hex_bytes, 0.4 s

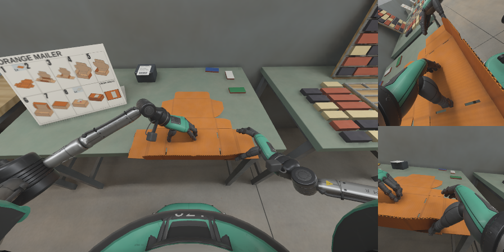R 203 453 257, -54 76 37, 20 -32 93, 96, tips 15 -13 123, 21 105 124, 4 106 126, -13 107 122, -28 104 102. L -32 486 303, 3 100 1, -99 3 -11, 96, tips 16 9 123, 21 -106 124, 4 -106 126, -13 -107 122, -28 -104 102. Base. Head 0 48. Camera 1341, 0 79 61, 100 0 0

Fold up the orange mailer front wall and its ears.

8C095E9A59E66658240008008008008008008008008008008008008008008008008008008008008008001CB800800800800800800800800800800800800800800800800800800800800
